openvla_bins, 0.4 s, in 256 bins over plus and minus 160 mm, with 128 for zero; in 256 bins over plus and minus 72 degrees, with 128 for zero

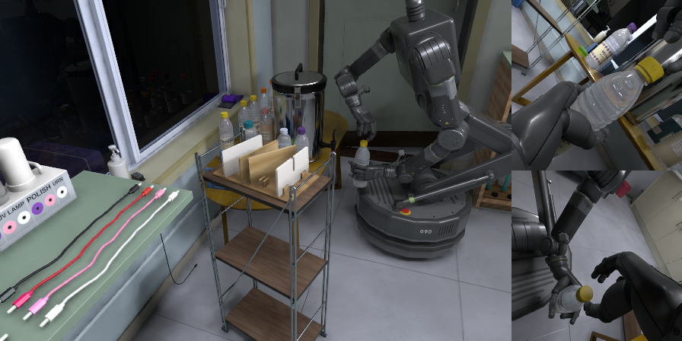R 479 -153 1592, 6 86 50, 55 39 -74, 42, tips 15 18 124, 24 75 125, 6 75 126, -10 41 66, -21 40 59. L 462 -37 1692, -67 -37 65, 74 -33 58, 29, tips 16 -22 125, 24 -77 128, 4 -56 119, -14 -56 118, -29 -91 108. Base. Camera 1278, -6 -86 -51

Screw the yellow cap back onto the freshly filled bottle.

129 135 132 128 128 129 111 128 128 128 128 128 128 128 128 128 128 128 128 128 128 128 129 124 126 129 128 129 40 128 128 128 128 128 128 128 128 128 128 128 128 128 128 128 128 128 128
